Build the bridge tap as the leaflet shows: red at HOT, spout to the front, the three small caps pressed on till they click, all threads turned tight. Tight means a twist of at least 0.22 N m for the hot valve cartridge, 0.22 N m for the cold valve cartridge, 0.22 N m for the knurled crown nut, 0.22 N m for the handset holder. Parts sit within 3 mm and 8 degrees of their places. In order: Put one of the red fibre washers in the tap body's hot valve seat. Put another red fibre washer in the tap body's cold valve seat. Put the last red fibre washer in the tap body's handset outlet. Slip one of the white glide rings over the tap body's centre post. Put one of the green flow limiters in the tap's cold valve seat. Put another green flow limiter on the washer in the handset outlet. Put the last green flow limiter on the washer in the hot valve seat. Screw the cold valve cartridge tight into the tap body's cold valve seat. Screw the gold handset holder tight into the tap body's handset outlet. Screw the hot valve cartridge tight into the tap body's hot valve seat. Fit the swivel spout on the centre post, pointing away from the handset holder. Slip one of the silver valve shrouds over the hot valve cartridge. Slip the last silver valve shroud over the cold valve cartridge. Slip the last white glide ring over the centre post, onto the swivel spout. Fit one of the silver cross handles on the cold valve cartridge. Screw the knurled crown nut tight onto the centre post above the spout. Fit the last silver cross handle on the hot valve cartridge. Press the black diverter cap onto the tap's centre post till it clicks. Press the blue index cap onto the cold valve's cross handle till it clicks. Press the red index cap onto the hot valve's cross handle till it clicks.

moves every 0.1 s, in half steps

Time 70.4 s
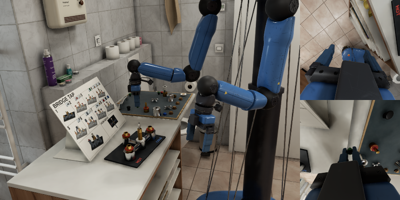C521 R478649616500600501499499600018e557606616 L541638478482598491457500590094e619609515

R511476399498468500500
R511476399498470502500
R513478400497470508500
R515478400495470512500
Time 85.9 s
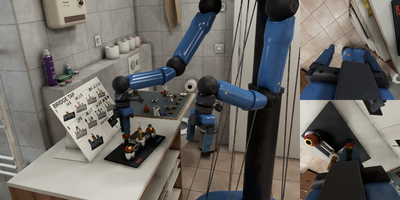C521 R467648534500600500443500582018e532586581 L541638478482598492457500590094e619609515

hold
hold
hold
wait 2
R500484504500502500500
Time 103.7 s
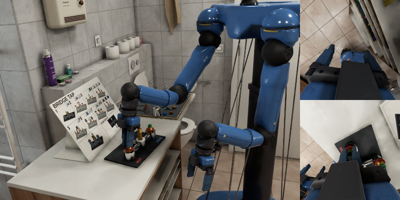C521 R471648503487598487430500572018e531617564 L541682478482598492457500590094e619652515

hold
R502502502500500500500
hold
hold
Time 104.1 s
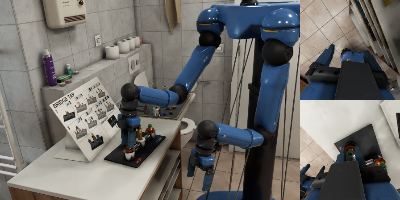C521 R471648503488599488430500572031e531617564 L541682478482598492457500590094e619652515

hold
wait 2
R500498498
hold
hold
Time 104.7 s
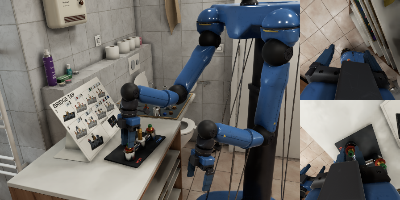C521 R471648503488598488430500572031e531616564 L541682478482598492457500590094e619652515

hold
R500494502 L500494500
R500482500e500484500 L500482500e500484500
R500466500e500466500 L500466500e500466500
R500452500e500456500 L500452500e500456500
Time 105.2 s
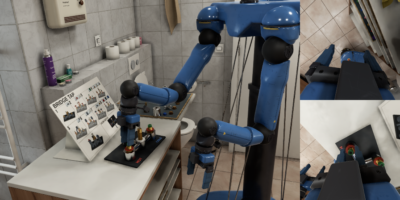C521 R471644503488598488430500572031e531613564 L540678478482598492457500590094e618649515

R502448502e498454498 L502448500e498458498
R500452500e500458500 L502454500e498458500
R500460500e500460500 L500460500e500460500
R500466500e500462502 L500464500e502460500
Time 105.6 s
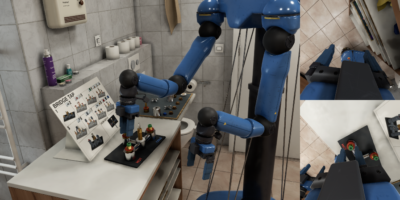C521 R471633503488598488430500572031e530603564 L541667478482598492457500590094e618640515

R500476500e502468502 L500474500e504464502
hold
hold
hold
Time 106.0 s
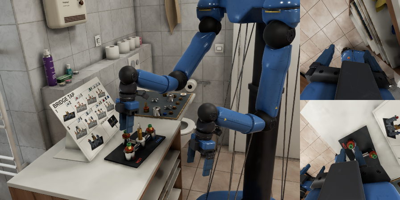C521 R471631503488598488430500572031e531599564 L541664478482598492457500590094e619635515

hold
hold
R499498516498500502500
R499496536496502504500
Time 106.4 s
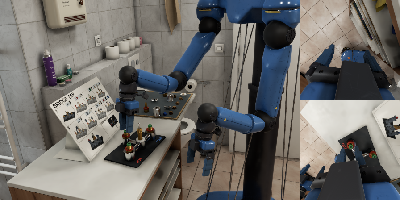C521 R471630504487598487430500572031e531600565 L541664478482598492457500590094e619635515

R497498562493502507500
R498498587489504511517
R495498601487504515500
R495496605489504517500
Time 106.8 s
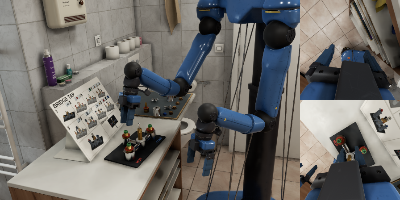C521 R470630521478596480432500573031e536613578 L541664478482598492457500590094e619635515

R495496607491506517500
R493498607493506515500 L500500500
R493498607497506514500
R493498609499506512500
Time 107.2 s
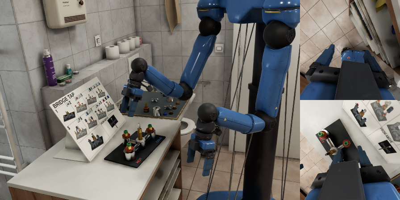C521 R469629545466591476436496576048e543623593 L541664478482598492457500590094e619635515

R496498611501506510500
R496498611503506510500
R495498609503506510500
R495498609505506510500
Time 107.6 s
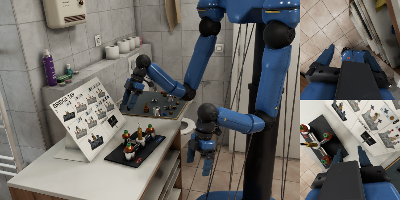C521 R468629569458588478439491579048e549629604 L541664478482598492457500590094e619635515

R496498611507508509500
R496498611509508507500
R496498611511508507500
R496496611510508505500
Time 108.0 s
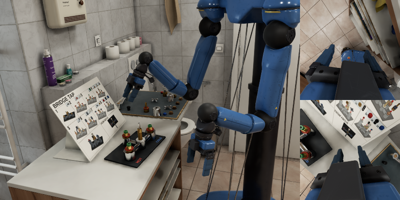C521 R467628593452586486445482581048e554631612 L541664478482598492457500590094e619635515

R498498611510508503500
R498498613512508501500
R498498613514508499500
R498498611514508499500
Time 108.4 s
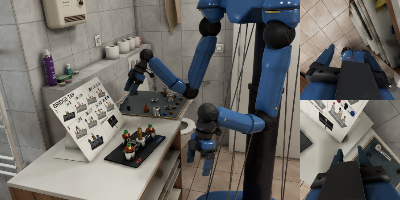C521 R467628618450587495449475582048e554631618 L541664478482598492457500590094e619635515

R496498613512508503500
R496496613512508505500
R498496613514510501500
R500498612512510495500
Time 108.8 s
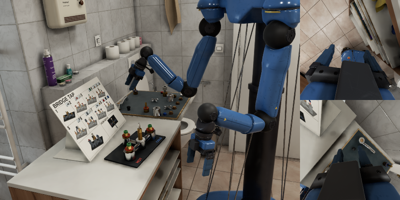C521 R466627643449586506455467583048e553631624 L541664478482598492457500590094e619635515

R500500612509508489500
R500500610509508487500
R500498610509508491500
R500496610509508493500
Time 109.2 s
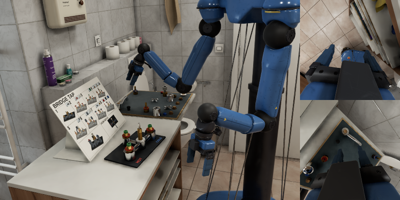C521 R466627667456589514457465583048e547627633 L540664478482598492457500590094e619635515

R502496610507508491500
R502498610505508490500
R502498610503508488500
R501498608501508486500
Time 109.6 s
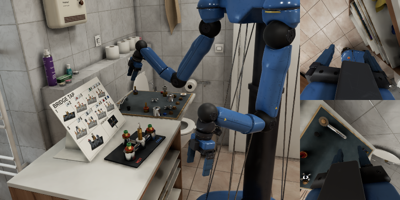C521 R466627692464591520459466584048e540621644 L541664478482598492457500590094e619635515

R503498606496508482500
R503500606494506480500
R503500604490506479500
R505502598488506477500
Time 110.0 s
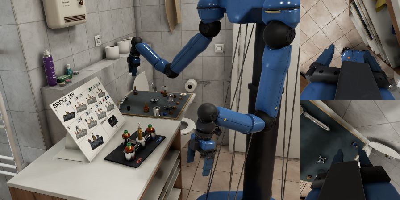C521 R467627715479596516459476588048e532608660 L541664478482598492457500590094e619635515

R505506582484504477500
R504512564482504477500
R503516540484502479500
R504520520487502485500
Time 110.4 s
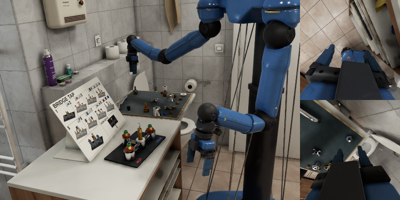C521 R468630730496600504458495591048e525589673 L541664478482598492457500590094e619635515

R501514506491502493500
R498502502498500498500
hold
R500498498
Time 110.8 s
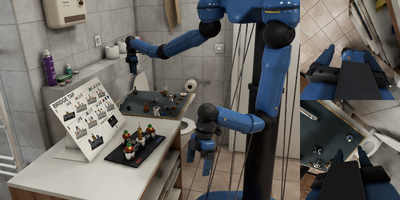C521 R468632731500600500459500591048e524584675 L541664478482598492457500590094e619635515

R500500498
R500502500 L500500500
R500510500e498508500 L500510500e500508500
R500524500e498524500 L500526500e500524500
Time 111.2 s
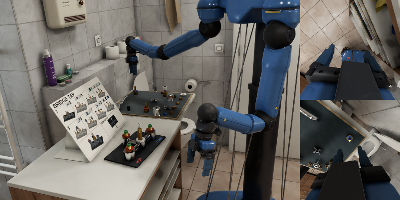C521 R468633731500600500459500591048e524585675 L540665478482598491457500590094e619636515

R500540500e500538500 L502540500e502538500
R500548500e500542500 L500548500e502542502
R500548500e500542500 L500548500e502540502
R500542500e500540500 L500542500e502540500
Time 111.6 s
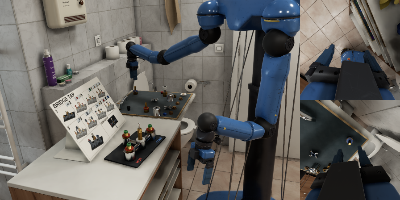C521 R468643731500600500459500591048e524594675 L541675478482598492457500590094e619644515

R500538500e500540500 L500538500e500540500
R502530498e498538500 L500530500e498540498
R502514498e498526500 L500514500e496528498
R500502500
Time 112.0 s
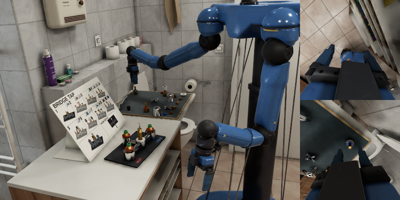C521 R468649731500600500459500591048e524602675 L540682478482598491457500590094e619652515

hold
hold
hold
hold
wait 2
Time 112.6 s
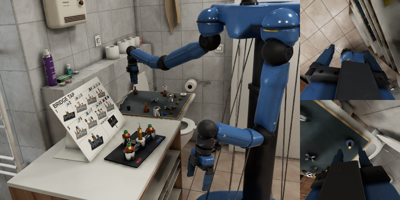C521 R468649731500600500459500591048e524602675 L540682478482598492457500590094e619652515

hold
R502514500
R502532500
R502558500
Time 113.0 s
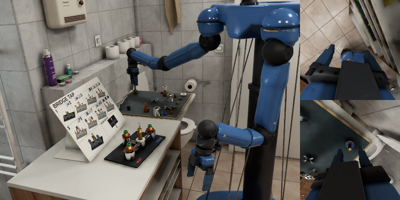C521 R469654731500600500459500591048e524603674 L541682478482598492457500590094e619652515

R504574500
R504566500
R502546500
R500530500
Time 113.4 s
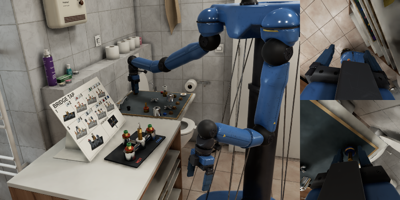C521 R469667731500600500459500591048e525605674 L540682478482598492457500590094e619652515

R500520500
R500510500
hold
hold
hold
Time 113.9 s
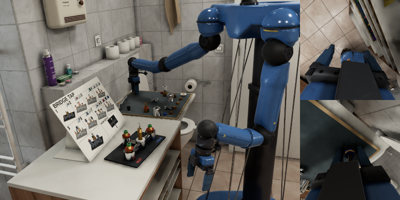C521 R469669731500600500459500591048e525604674 L540682478482598492457500590094e619652515

R500498500500500498474
hold
R500498500500500500500
hold
